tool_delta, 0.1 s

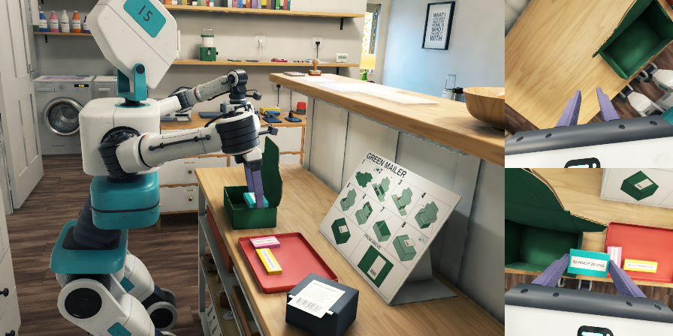R 27 479 1252, 17 98 3, 22 -1 -98, 94. L -30 413 1615, 8 100 -3, -40 0 -92, 38. Base. Camera 1400, 1 29 96, 100 -3 0

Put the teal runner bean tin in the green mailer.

R501433498501500501490 L500500500500500500500 B500500500
